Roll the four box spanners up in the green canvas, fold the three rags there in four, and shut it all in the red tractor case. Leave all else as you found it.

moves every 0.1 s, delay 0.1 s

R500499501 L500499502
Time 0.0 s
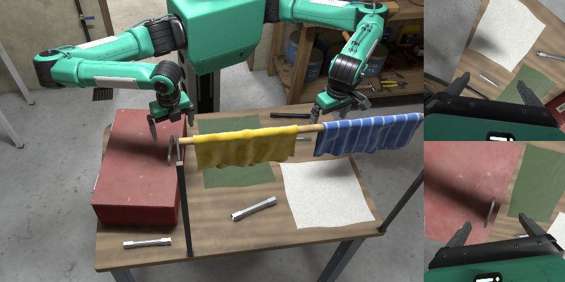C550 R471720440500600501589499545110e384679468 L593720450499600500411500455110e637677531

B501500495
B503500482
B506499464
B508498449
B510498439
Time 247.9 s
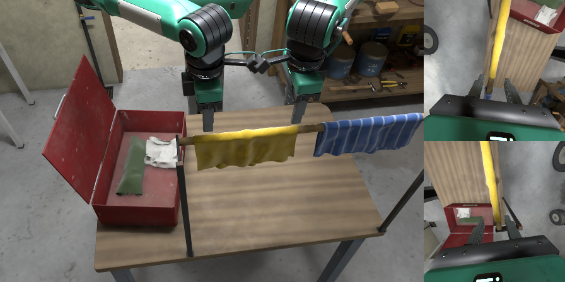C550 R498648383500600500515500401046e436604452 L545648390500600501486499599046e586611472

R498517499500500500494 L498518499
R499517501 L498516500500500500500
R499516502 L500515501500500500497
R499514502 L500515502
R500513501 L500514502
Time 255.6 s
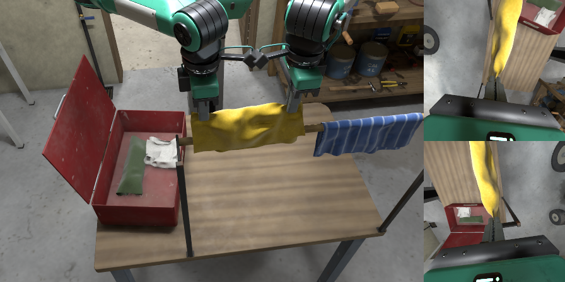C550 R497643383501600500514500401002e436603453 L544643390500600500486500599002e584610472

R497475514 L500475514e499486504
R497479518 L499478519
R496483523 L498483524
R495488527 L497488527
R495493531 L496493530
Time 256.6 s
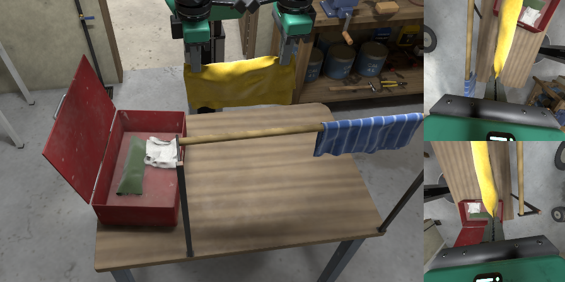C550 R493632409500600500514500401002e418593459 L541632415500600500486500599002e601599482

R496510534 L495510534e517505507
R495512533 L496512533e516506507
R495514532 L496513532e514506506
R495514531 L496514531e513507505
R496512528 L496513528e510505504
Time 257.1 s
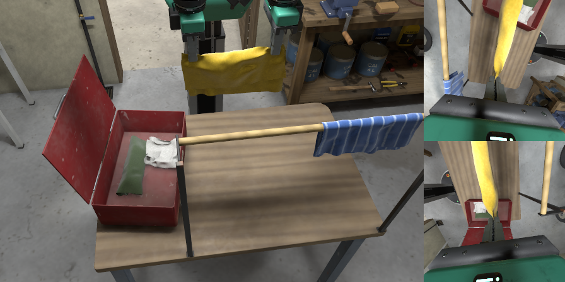C550 R490638425500600500514500401002e407593462 L539638432500600500486500599002e611601487

R497510523 L497510523
R498507517 L498507517
R498505511 L498505511
R499502506 L499502506
hold
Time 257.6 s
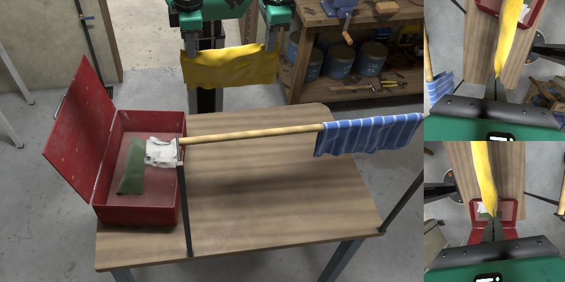C550 R489643434500600500514500401002e401594464 L538643441500600500486500599002e616603489

hold
R500499502
hold
hold
hold
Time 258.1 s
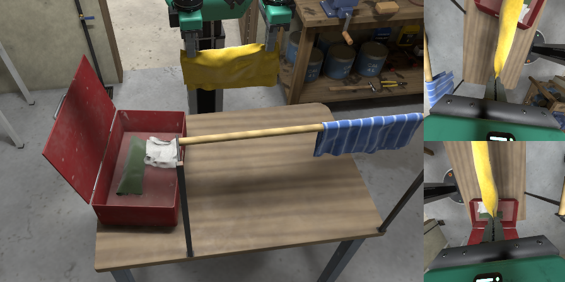C550 R489643435500600500514500401002e401594464 L537643442500600500486500599002e616603489

hold
hold
hold
hold
hold
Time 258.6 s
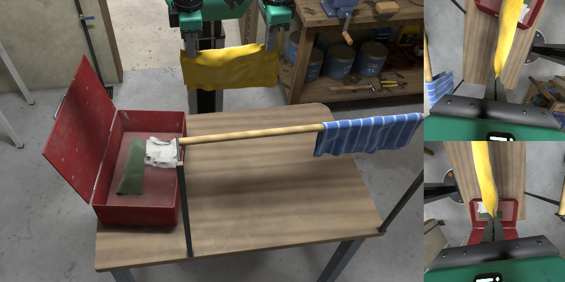C550 R489643435500600500514500401002e401594464 L537643442500600500486500599002e616603489

hold
hold
hold
hold
B500501495
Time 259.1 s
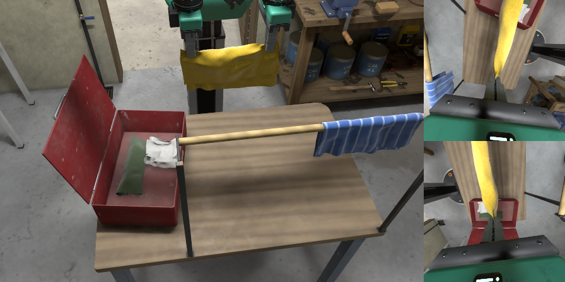C550 R489643435500600500514500401002e401594464 L537643442500600500486500599002e616603489

B499503486
B499506474
B498509463
B498512452
B498514443
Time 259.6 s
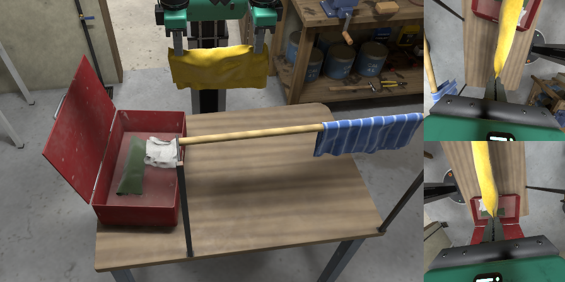C550 R480643437500600500506500400002e396594472 L528643439500600500494500600002e612603482

B498516434
B497518428
B497519425
B497519421
B497519420
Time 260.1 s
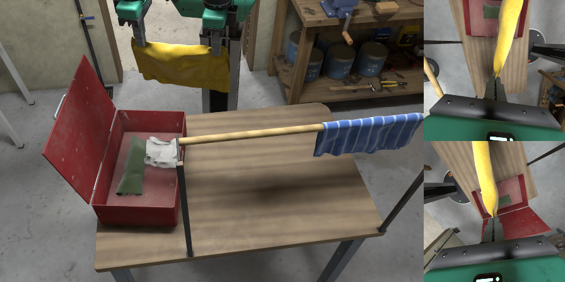C550 R455643447500600500480500402002e383594501 L502643438500600501520499598002e595603458

B497519420
B498519424
B498518429
B498516436
B498513443
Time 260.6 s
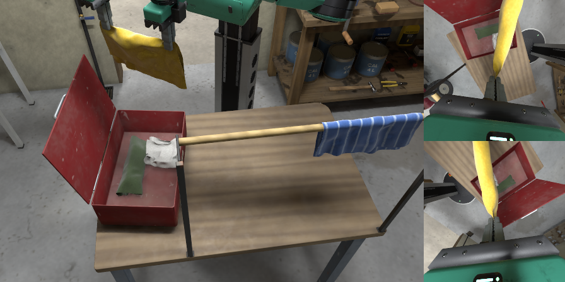C550 R431643466500600500454500411002e377594538 L474643443500600501546499589002e568603437

B498511453
B498509464
B499506475
B499503487
hold
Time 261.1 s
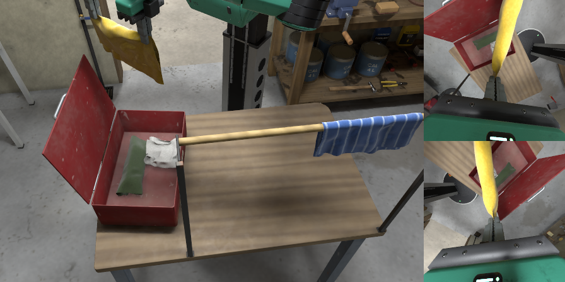C550 R421643478500600500442500419002e378594559 L461643449500600500558500581002e551603429

L501500501
hold
hold
hold
hold
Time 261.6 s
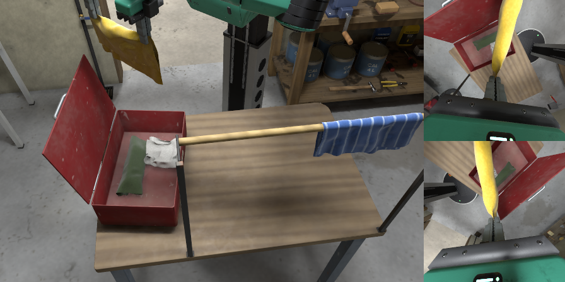C550 R421643478500600500442500419002e378594560 L461643449500600501558500581002e550603429

R504501501500502500500 L502501499500502500500
R507504500500504500500 L503504496500504500500
R512509498500506500500 L505509491500506500500
R518514497500509500500 L507514486500509500500
R524519496500512500500 L509519481499512500500
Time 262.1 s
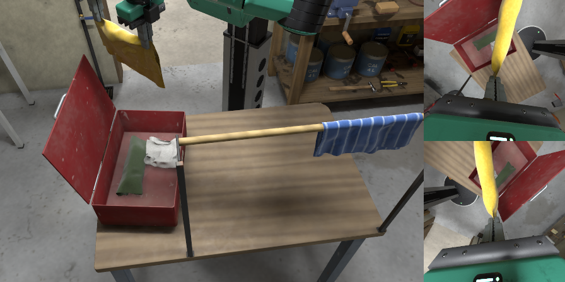C550 R424646477500600500436501423002e379595558 L462646447500600501564499577002e551605428

R527522495499515500500 L510522478499515500500
R528525494499516500500 L508524477500516500500
R527526494499516500500 L506526477500516500500
R525527494500517500500 L502527478499517500500e503516496
R523529494500517500500 L499528479499517500500e500514497
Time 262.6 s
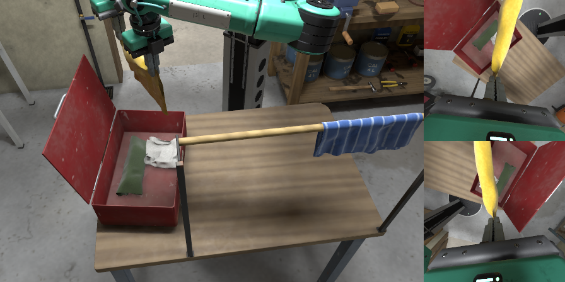C550 R438659474500600500417500443002e383596549 L465659434500600500583500556002e557614425

R521530494499517500500 L496530480500517500500
R520531494499517500500e511507479 L494531481500517500500
R520534493500517500500e513508477 L494534482499517500500
R520535491500516500500 L495535483499517500500
R521537491499516500500 L496537484499516501500
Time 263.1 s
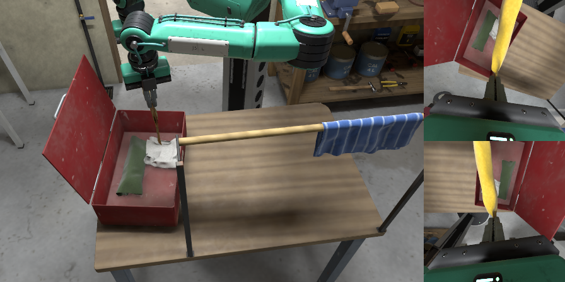C550 R450676470500600501404500472002e389598538 L463677423501600500596499528002e556623423

R520538491499515500500 L496538485500514501500
R519539491499512500500 L498539487500512500500e493520499
R517538491499510500500 L500538489499510500500e495516500
R515537492499508500500e513521479 L503537491499508500500e498517500
R513536493500505500500e512521480 L505536492500505500500e500519500
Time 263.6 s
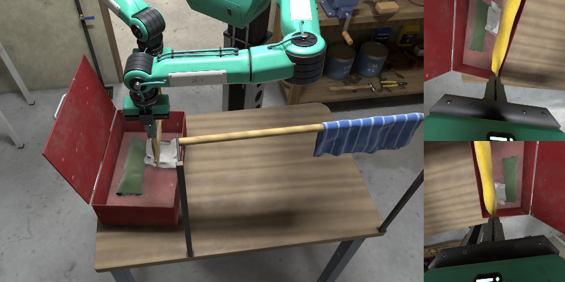C550 R460698464500600500400500495002e397608525 L462698416500600500600500505002e554633423

R512534493500504500500e512520481 L505534493500504501500
R512536495500503500500e512522484 L506536494499503500500
R510532495499503500500 L506531494499502500500
R509530497 L507530497500502500500
R509528499 L507527499
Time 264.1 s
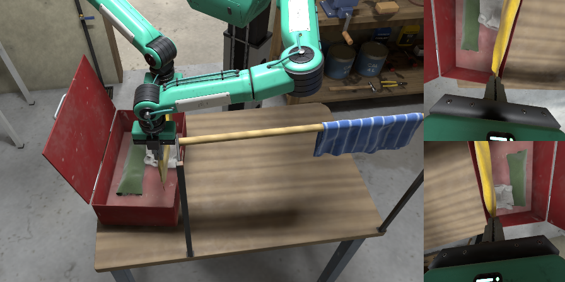C550 R466716460499600501400499502002e404618516 L465716411500600500600500499002e555642423

R508525500 L506526500
R507524501499501500500 L506525501
R507523501 L507522501
R506520501 L507520501e500508501
R505517501 L505517501
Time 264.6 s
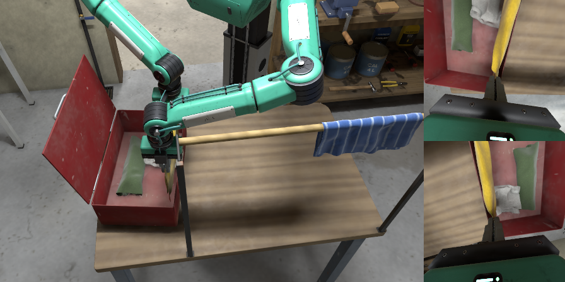C550 R470730460500600500400500503002e408627511 L469730411500600500600500498002e557649423

R503512501 L504512501
R503509502 L503508502500501500500
R502504502 L501504502
hold
hold
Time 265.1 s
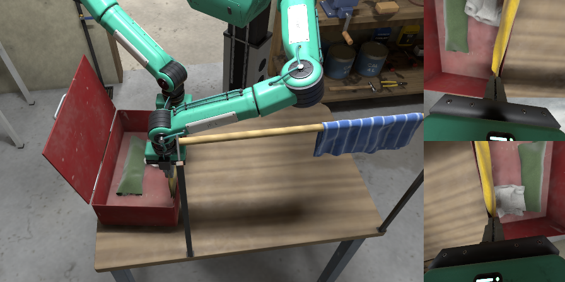C550 R472735460500600500400500503002e410631509 L470736411500600500600500497002e558652423

hold
hold
R499500501
R498499501 L499498501
hold
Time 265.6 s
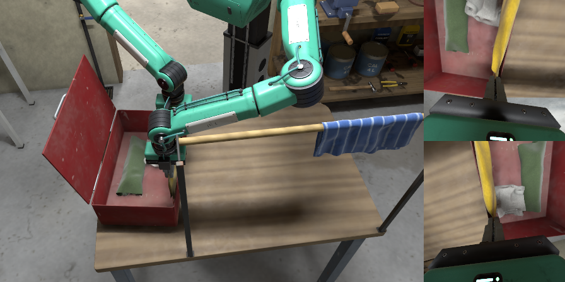C550 R472736459500600500400500503002e410631509 L470736411500600500600500497002e558652423

hold
hold
hold
R500501502 L500500502
R500503502 L500502502
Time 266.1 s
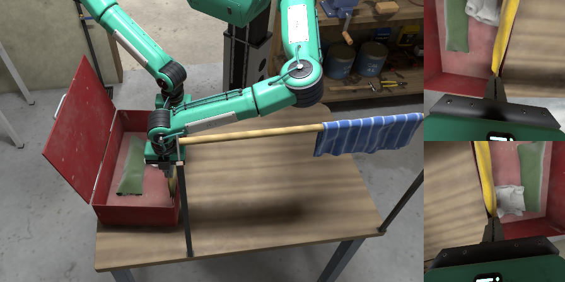C550 R471735459500600500400500503002e410631510 L470735411500600500600500497002e558652423

R500506501 L499506502
R499508501 L499508501
R498510501 L498510501
R496510501 L497511502
R494510502 L494511502
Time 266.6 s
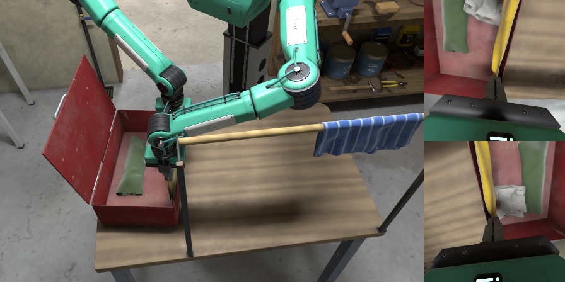C550 R471740459499600500400499503002e410634509 L469740411500600500600500497002e557654424

R493509502 L493510502
R491509502 L491510501499500500500
R490509502 L490510502
R489509502 L490510502
R489508501500500500500 L489510502
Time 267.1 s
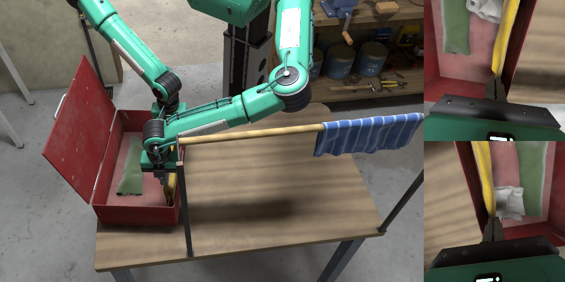C550 R466745460500600500400500503002e409638510 L465746411500600500600500497002e552658425

R488508501 L488510502
R488509502 L488510502
R488509502 L488510502
R488508502 L488509501e482506505
R488508502 L488509502e483506506
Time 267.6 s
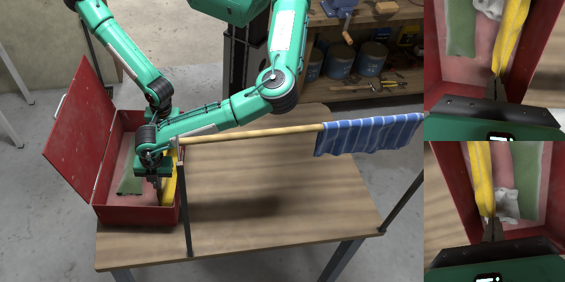C550 R460751460500600500400500503002e406641512 L459752411500600500600500497002e545662427

R488508502 L489509502e483507506
R489508501 L489509502
R490508501 L489509501
R490507501 L489508501
R489506502 L490508502
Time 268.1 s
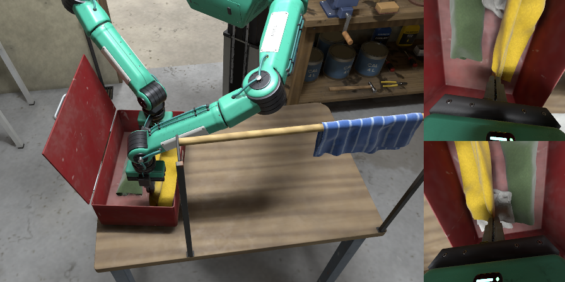C550 R454755460500600500400500503002e403644514 L453758411500600500600500497002e537665430

R489506502 L490508502
R489506502e498504502 L490508502
R490506502 L490508502
R490506501 L490508502
R490507501 L490508502
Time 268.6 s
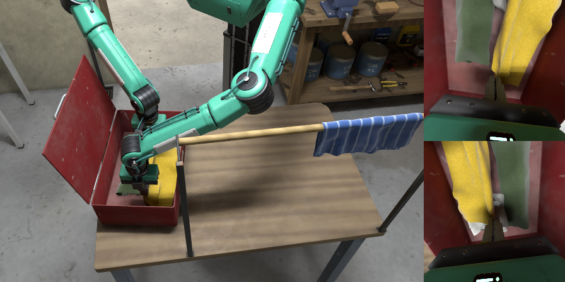C550 R448759460499600500400499503002e401645516 L447763412500600500600500497002e530668433

R490506501 L490507502
R490506502 L490508501
R490505501 L490507502
R492504501 L492505502
R495503501 L495503501
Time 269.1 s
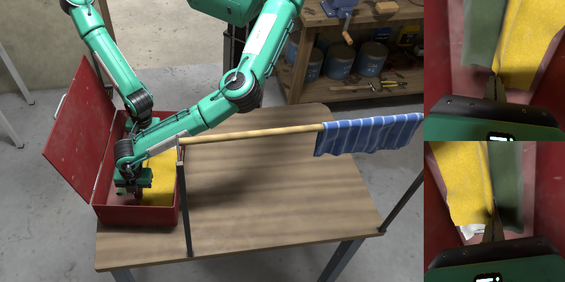C550 R443763460500600500400500503002e399648517 L441768412500600500600500497002e522672438

R497502502 L498502501
L499500501
L500499501
hold
hold
hold
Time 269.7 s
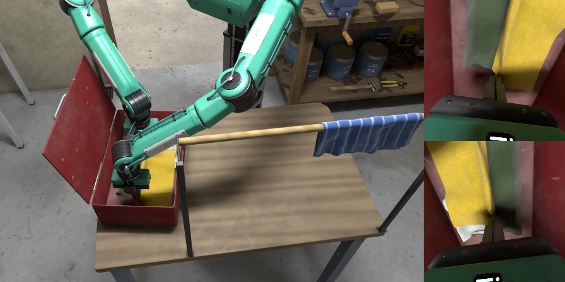C550 R442764460499600500400499503002e399649518 L440769412500600500600500497002e520673440

hold
R501499500 L502499501
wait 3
R502497501 L502496501
R504495501 L504493501
R507490501 L507488501
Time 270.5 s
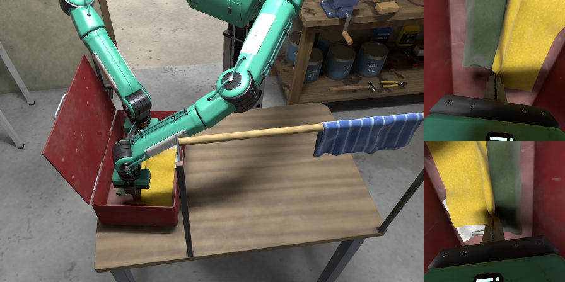C550 R442764460499600500400499503002e399649518 L441768412500600500600500497002e521673439

R509486501 L510484501
R511482501 L512480500
R513481501 L513478501e515487489
R514480501 L513477501e514485489
R513480501 L513476501e514486490
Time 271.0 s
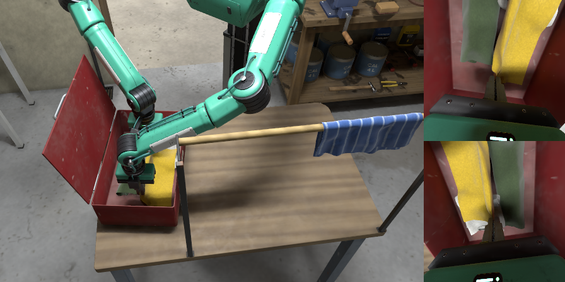C550 R447756460499600500400499503002e400644517 L446760412500600499600500497002e529668434

R512479502 L514476501e515487491
R513478502 L514475502
R513476502 L514474503
R514474504 L513471503
R513472505e502482499 L513469504
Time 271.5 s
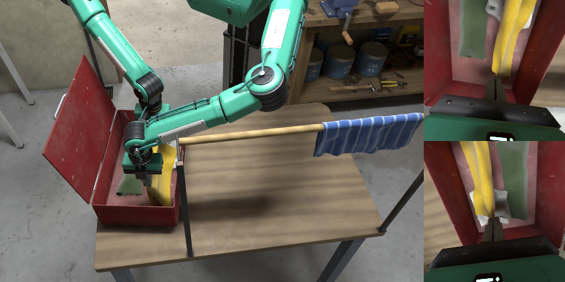C550 R454745460500600500400500503002e401637516 L453747412500600499600500497002e539659428

R513471505e504481498 L513467505
R513471505 L513467505
R513470505 L514466505
R514469505501499500500 L515466505501499500500e514480495
R514469506501498500500 L516467505e516481496
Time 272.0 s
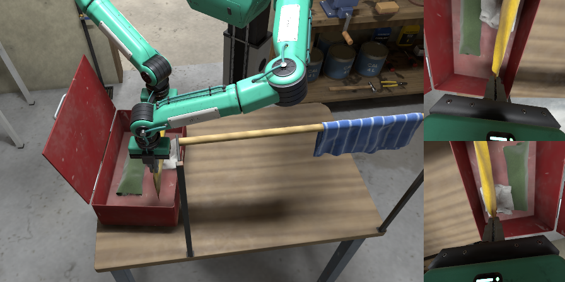C550 R461730462500600500400500503002e402626515 L460730413500600499600500497002e549651424

R514469505500498500500 L518466505500498500500
R513468506500497500500 L520467505500497499500
R515468506500496499500 L521468506500496499500
R515470507500496500500 L522469507500496500500
R518477509500496500500 L526476510500496500500
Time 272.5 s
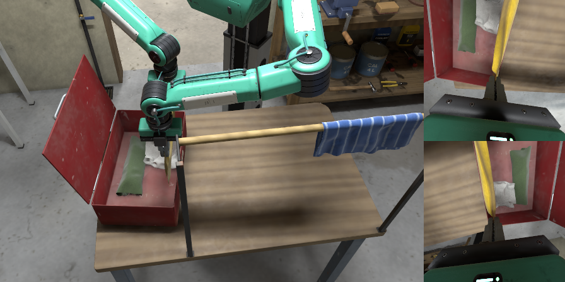C550 R468713464500600500400500497002e404616516 L470713415500600500600500502002e561641422

R521483511500496500500 L529483512500495500500
R524490514500496500500 L532490514501495500500e528493501
R526496516500495500500 L534495516501496499500
R528499517500495500500e515497491 L535498518500496499500
R528499517500496500500e517496490 L535500518500495500500
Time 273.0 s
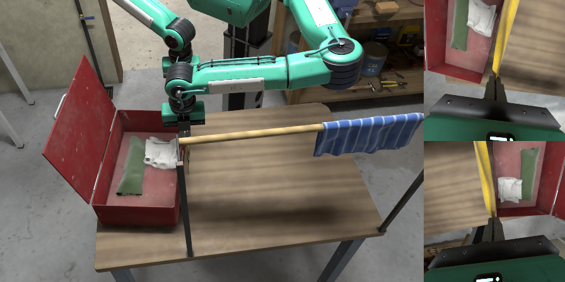C550 R480706470500600500401500489002e409611514 L486705421500600500599500510002e578637423

R528500518500496500500 L536500518500495500500
R528501518500495499500 L536502518500496500500
R527505517500495499500 L534505518500496499500
R526509516500496500500 L533509517501496499500
R525513515500496500500 L532513516501496500500
